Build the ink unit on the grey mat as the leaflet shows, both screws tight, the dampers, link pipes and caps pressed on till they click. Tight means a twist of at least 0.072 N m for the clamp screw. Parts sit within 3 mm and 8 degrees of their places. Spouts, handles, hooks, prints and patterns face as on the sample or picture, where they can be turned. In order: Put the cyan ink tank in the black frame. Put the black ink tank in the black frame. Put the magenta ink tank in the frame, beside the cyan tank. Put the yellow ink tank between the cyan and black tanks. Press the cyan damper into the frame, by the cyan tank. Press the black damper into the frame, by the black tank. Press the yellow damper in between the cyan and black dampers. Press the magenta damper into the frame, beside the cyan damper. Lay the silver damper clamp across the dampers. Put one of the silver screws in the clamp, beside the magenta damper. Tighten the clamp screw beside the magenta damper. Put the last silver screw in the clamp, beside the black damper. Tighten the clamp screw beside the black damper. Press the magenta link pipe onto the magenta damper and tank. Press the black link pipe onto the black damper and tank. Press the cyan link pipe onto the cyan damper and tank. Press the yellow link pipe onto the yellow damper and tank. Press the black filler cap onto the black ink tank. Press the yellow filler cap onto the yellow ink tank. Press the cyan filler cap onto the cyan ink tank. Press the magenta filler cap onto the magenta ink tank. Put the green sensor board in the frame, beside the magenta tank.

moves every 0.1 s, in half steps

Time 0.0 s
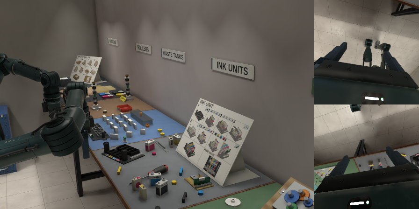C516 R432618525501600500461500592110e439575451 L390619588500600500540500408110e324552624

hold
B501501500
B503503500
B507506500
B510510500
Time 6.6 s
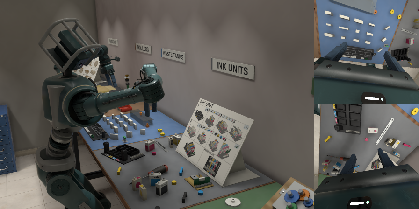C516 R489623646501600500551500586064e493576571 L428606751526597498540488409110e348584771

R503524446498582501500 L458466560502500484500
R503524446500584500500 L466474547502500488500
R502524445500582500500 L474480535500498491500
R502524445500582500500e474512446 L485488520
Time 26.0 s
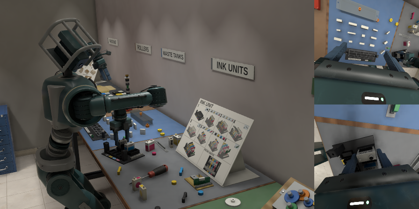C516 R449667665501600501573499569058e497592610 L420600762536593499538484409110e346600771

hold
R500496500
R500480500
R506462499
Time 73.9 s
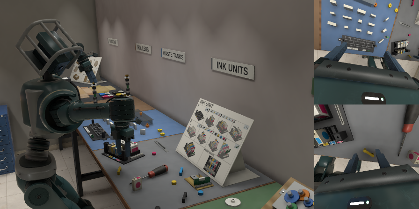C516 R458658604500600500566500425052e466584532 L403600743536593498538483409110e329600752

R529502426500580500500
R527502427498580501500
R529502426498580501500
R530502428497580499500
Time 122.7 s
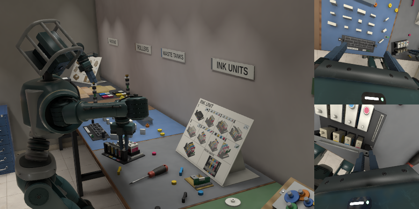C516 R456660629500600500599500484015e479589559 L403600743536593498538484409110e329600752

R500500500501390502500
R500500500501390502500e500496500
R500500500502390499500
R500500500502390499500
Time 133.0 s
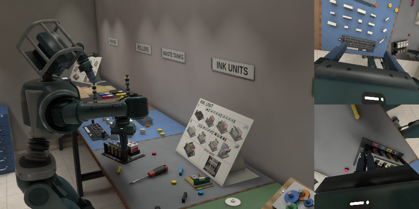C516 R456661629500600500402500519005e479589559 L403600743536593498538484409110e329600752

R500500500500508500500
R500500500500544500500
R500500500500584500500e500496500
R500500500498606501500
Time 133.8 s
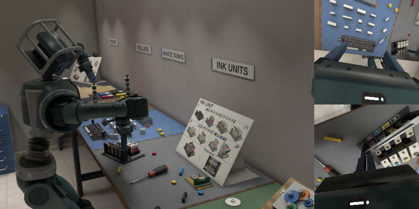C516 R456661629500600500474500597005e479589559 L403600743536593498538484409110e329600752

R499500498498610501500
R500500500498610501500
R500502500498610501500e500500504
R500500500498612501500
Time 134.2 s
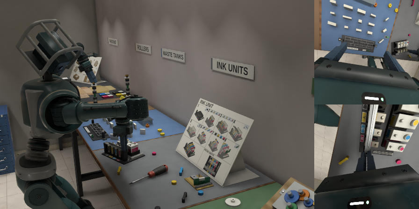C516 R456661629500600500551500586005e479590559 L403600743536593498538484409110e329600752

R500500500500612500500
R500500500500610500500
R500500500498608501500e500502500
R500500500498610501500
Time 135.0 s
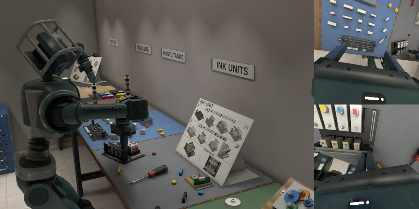C516 R456661629500600500583500445005e479591559 L403600743536593498538484409110e329600752

R498500501500610500500
R500500500500610500500e500500496
R500500500498610501500
R501500502498610501500
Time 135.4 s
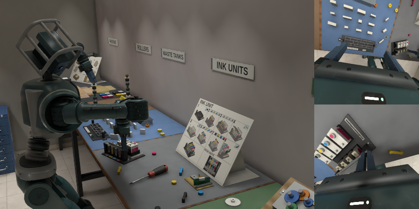C516 R456661629500600500518500402005e479591558 L403599743536593499538484409110e329600752

R500502500498610501500
R502500499498610501500e499502498
R500500500498602501500
R500498500499566498500
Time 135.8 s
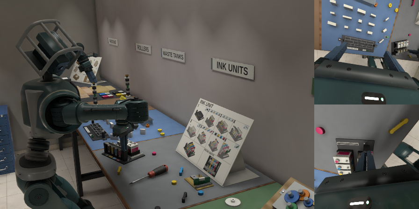C516 R456661629499600500443500418005e479592558 L403600743536593498538484409110e329600752

hold
R500500500500504500500
hold
R502500499500498500514
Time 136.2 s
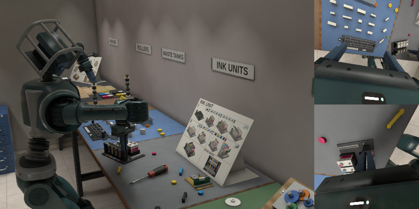C516 R456661629500600500434500425005e479593558 L403600743536593498538484409110e329600752

R508492494500492500500
R518486490500486500500
R526494484500478500500
R531508480500474500500
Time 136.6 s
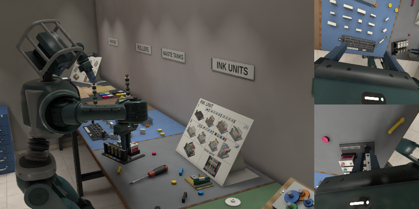C516 R459659627500600500442500419019e478592555 L403600743536593498538484409110e329600752

R522526486500482500500
R509538496
R500540500e502514505
R498536501e503510503
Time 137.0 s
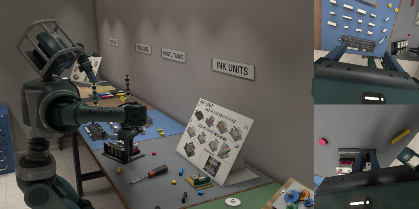C516 R462666625500600500449500414019e477595553 L403600743536593498538484409110e329600752

R500520500
R500508500
hold
hold
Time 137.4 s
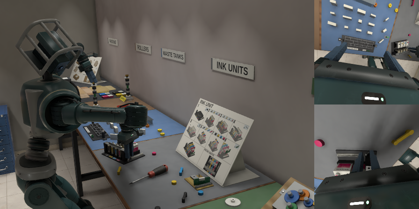C516 R462669625500600500448500414019e478596554 L403600743536593498538484409110e329600752

R498508501
R496518502
R496520502
R498516501
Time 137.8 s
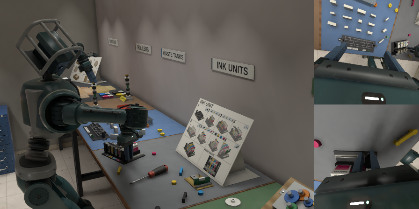C516 R461672625500600500449500414019e478597554 L403600743536593498538484409110e329600752

R500516500
R500514500
R500508500
hold
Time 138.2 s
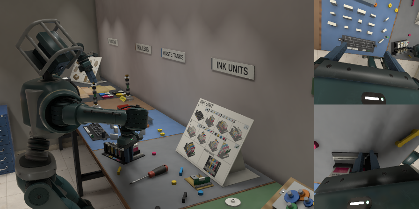C516 R461674625500600500448500414019e478599555 L403600743536593498538484409110e329600752

hold
R500500500500500500497
hold
R500500500500500500497
hold
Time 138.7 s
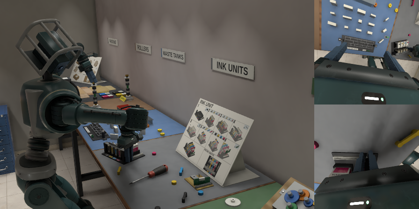C516 R461674625500600500448500414014e478599555 L403600743536593498538484409110e329600752

R500500500500500500497
hold
R500500500500500500497
hold
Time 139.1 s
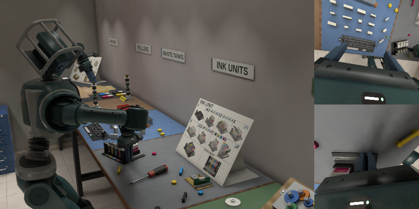C516 R461674625500600500448500414008e478599555 L403600743536593498538484409110e329600752

hold
hold
R500500500500500500497
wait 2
R501492497
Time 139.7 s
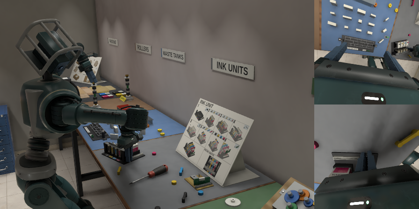C516 R461674625500600500448500414008e478599555 L403600743536593498538484409110e329600752

R506484493
R517484484500506500500
R526490474500514500500
R531496467500524500500
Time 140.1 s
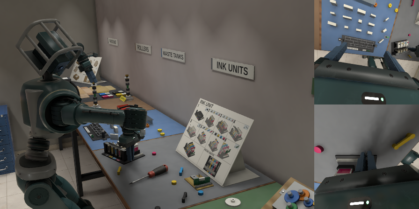C516 R465672622500600500444500417008e477597550 L403600743536593498538484409110e329600752

R533502466500528500500
R524512476500528500500
R515518485500522500500
R506520493500512500500
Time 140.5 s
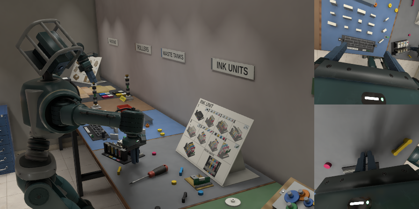C516 R470674617500600500430500429008e474599544 L403600743536593498538484409110e329600752

R502518499500506500500
R500510500
R500504500500500500511
R502502499
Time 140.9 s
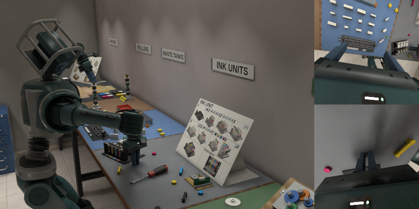C516 R470676616500600501428500431014e474600544 L403600743536593498538484409110e329600752

hold
hold
hold
hold
R500498500500484500500e502492504
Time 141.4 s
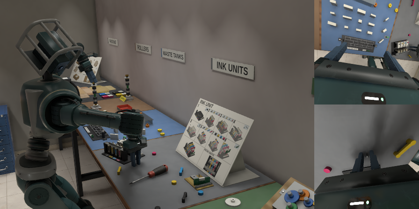C516 R470676616500600501428500431019e474600544 L403600743536593498538484409110e329600752

R500496500500466500500
R498492501500446500500
R498490501501432502500
R499490503501422502500
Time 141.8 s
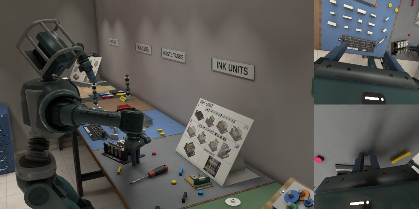C516 R470674616499600500457500410019e474598544 L403600743536593498538484409110e329600752

R499490503503418501500e503486503
R496490502503416501500e501484502
R498490501500416500500e502490504
R498490501500416500500e502488505
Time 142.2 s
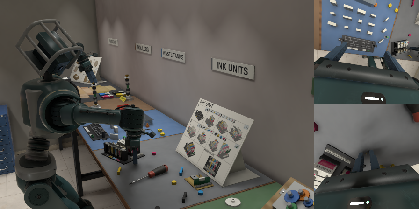C516 R469672617498600500517500401019e475596545 L403600743536593498538484409110e329600752

R499490503501416502500
R498488501501416502500
R498490501500416500500
R498490501500416500500
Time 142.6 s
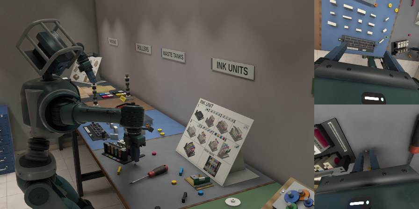C516 R469670617498600498571500429019e475594546 L403600743536593498538484409110e329600752

R499490503498416501500
R499490503498416501500e504484509
R499490503500416500500
R498490501500416500500
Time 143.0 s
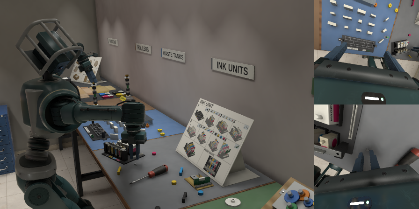C516 R469668618499600496599500483019e476591548 L403600743536593498538484409110e329600752

R498490501500416500500
R499490503500420500500
R499490503500426500500
R499492503499440498500e501488506
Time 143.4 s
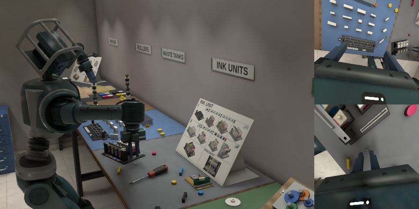C516 R469666618502600496591500541019e476590548 L403600743536593498538484409110e329600752

R499496503499456498500
R500498500498476501500
hold
R500500500500500500500
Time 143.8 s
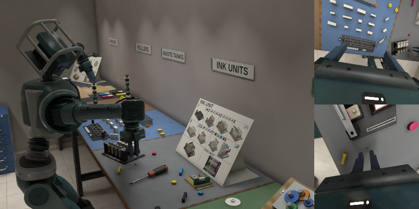C516 R468665618503600495581500559019e476589549 L403600743536593498538484409110e329600752

hold
R501502502
R501514502
R500526504500498500500
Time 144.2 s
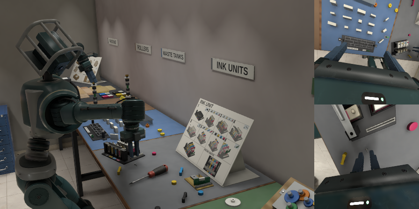C516 R469666618503600495581500559019e476590549 L403600743536593498538484409110e329600752

R499538503
R501542502
R500536500
R500524500
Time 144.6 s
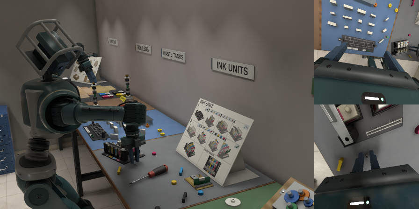C516 R469674619503600495580500560019e477594551 L403600743536593498538484409110e329600752

R500512500
hold
hold
R500500500500500500481
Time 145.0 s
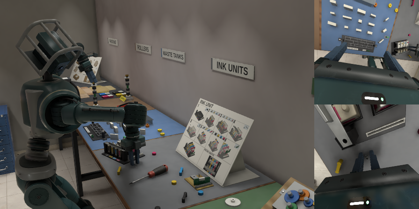C516 R469676619503600495580500560019e477595552 L403600743536593498538484409110e329600752

hold
hold
hold
hold
hold
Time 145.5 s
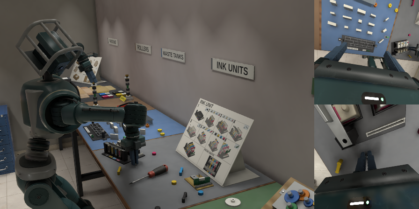C516 R469676619503600495580500560008e477595552 L403600743536593498538484409110e329600752

R500482500
R500464500503500503500
R497452503516500511500
R492450508529500522500
